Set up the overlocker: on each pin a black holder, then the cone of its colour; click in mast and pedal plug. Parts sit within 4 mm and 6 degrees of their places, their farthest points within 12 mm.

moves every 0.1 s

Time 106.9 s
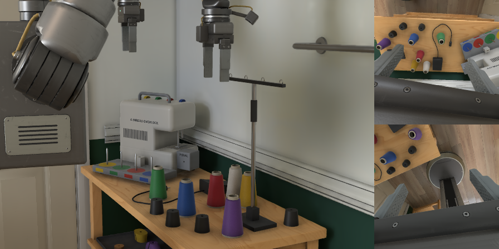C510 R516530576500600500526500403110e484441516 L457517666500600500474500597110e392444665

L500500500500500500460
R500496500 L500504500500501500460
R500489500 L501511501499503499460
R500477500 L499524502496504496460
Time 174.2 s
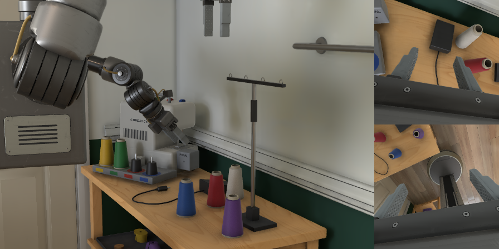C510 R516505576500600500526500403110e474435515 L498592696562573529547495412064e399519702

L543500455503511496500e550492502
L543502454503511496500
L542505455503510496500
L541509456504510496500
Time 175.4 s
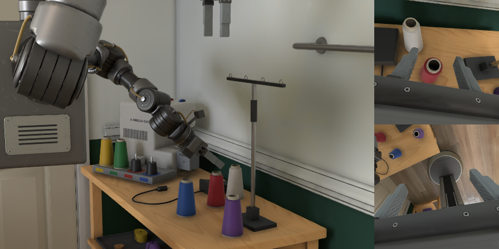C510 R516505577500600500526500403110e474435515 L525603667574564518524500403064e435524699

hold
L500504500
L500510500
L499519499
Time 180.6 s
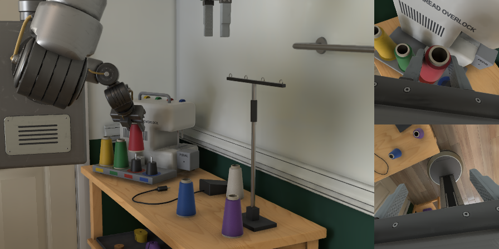C510 R516505576500600500526500403110e474435515 L455591748521565573596500472042e379522698

L499519499
L500523499
L499527500
L500527500
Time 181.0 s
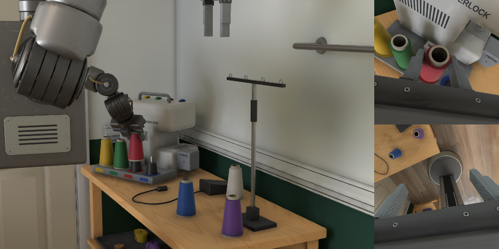C510 R516505577500600500526500403110e474435515 L455600748521565573596500472042e382522699

L500525499
L500521499
L500517499
L500512499500500499521
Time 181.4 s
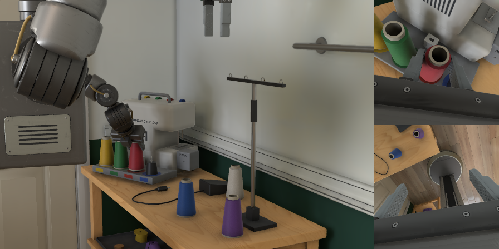C510 R516505577500600500526500403110e474435515 L455608747521565573596500472042e386523700

hold
L500502499
L500500500
hold
hold
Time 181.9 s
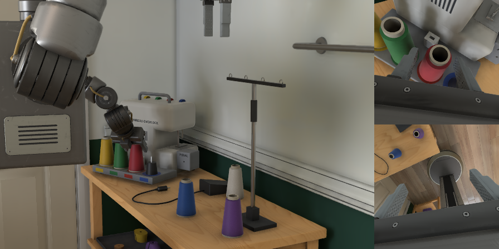C510 R516505576500600500526500403110e474435515 L455609747522565573596499472063e387523700

L500493500
L500485499
L501474498500501501500
L502468496498502503500
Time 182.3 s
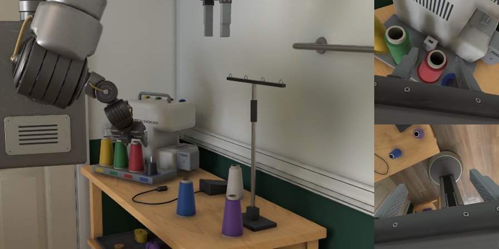C510 R516505577500600500526500403110e474435515 L455603747522565573596500471063e384522700

L509469485495506505500
L515475472492509507500
L523485459490511509500
L527492451489512509500
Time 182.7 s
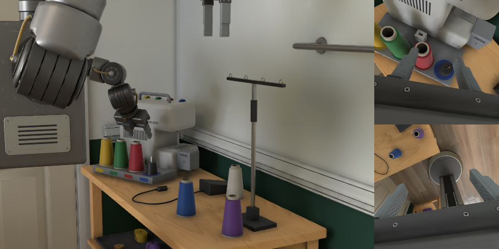C510 R516505576500600500526500403110e474435515 L461594736524574563591505460063e385521700

L530498446489512509500
L529502444489511509500
L529505444489511510500
Re499500500 L528507444489510510500e553491504
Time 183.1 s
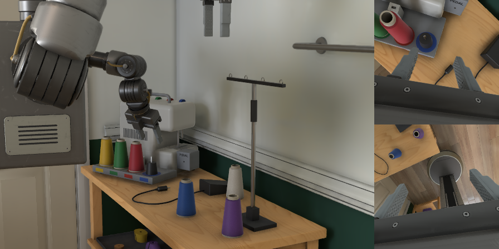C510 R516505576500600500526500403110e474435515 L472595715523584549583509445063e400519702

L528507443489510510500e555487500
L527505443489510509500e556482498
L526502442489511509500e555475494
L524499443489512509500e554473490
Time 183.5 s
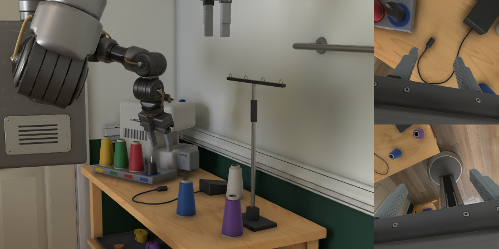C510 R516505577500600500526500403110e474435515 L482597693517593534574510433063e421512702

L523496443490512509500
L523495442490512509500e549479486
L523496442490512508500e549480482
L522498443490512507500e546483480
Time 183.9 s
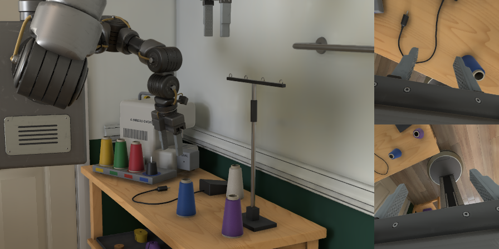C510 R516505576500600500526500403110e474435515 L490595671511597520561509421063e440504696

L522501443490512507500
L521505444490511508500
L520513448490511507500
L516519457490509506500
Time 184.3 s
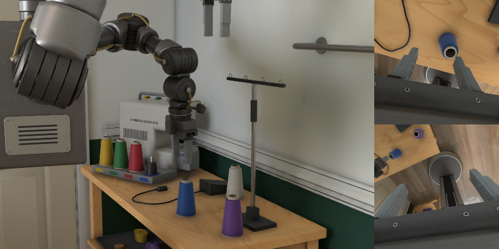C510 R516505576500600500526500403110e474435515 L497598651503600506548504412063e457502687

L511521472492507504500
L505518487495504502500
L501511496
L499505499499501500500
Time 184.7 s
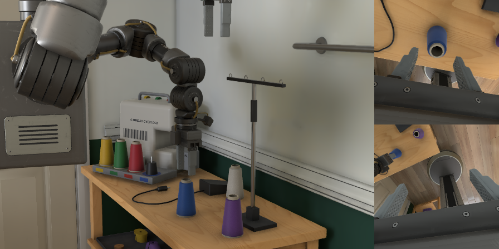C510 R516505577500600500526500403110e474435515 L499604645500600500543500410063e463507685

hold
hold
hold
L500507500
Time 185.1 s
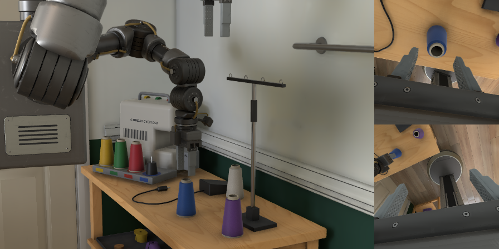C510 R516505576500600500526500403110e474435515 L499604645500600500543500410063e462508685

L500514500
L500524500
L501528500
L500527500
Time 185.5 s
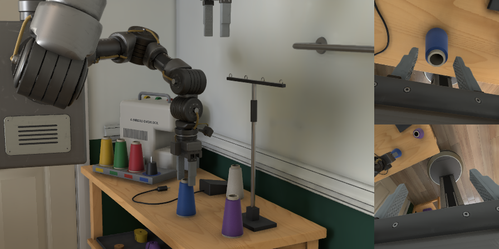C510 R516505576500600500526500403110e474435515 L499613645500600500543500410063e464513684

L500522500
L500512500
hold
hold
L499500499500500500476
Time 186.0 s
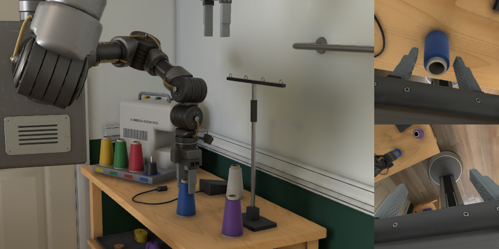C510 R516505576500600500526500403110e474435515 L499618645500600500543500410063e465517684

hold
L500500500
hold
hold
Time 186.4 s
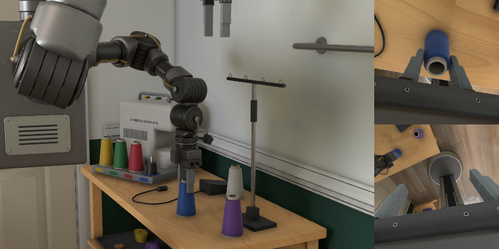C510 R516505576500600500526500403110e474435515 L499618645500600500543500410043e465517684

hold
hold
L500500499500500500496
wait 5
L500492500
L499484502
L497473511500503500500
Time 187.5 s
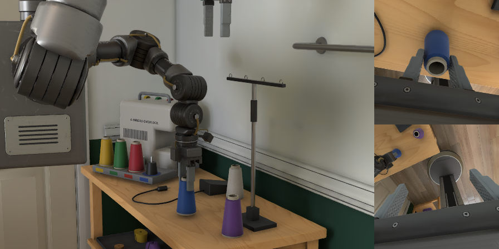C510 R516505576500600500526500403110e474435515 L499615645500600500543500410043e464515684

L493466522500507500500
L489465536500509500500
L485470546500510500500
L483475553500510500500e456485520
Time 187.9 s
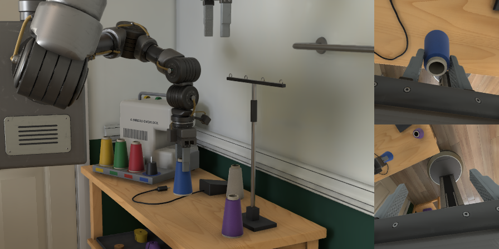C510 R516505576500600500526500403110e474435515 L496603657500600500533500406043e453508691

L482479555500510500500e455487518
L483481555500510500500
L482482555501511500500
L483482556501511500500
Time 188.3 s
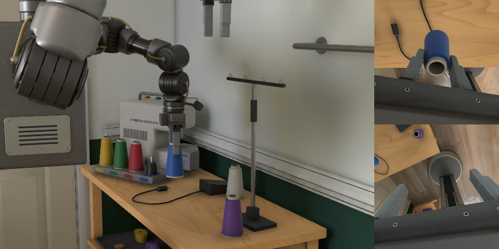C510 R516505576500600500526500403110e474435515 L490595679500600499520499402043e436505697

L483482556501511500500
L484482556500511501500
L483483556501511501500
L482485555501510500500e484495502
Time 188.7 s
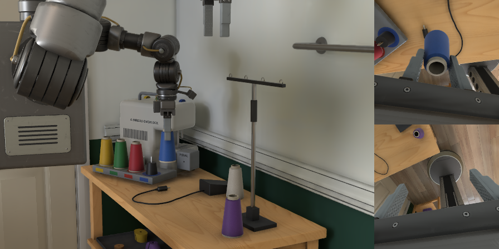C510 R516505577500600500526500403110e474435515 L483589700500600499506499400043e425504700

L481486555501510500500
L478490555501510500500
L476494555501510500500
L475503551501510500500
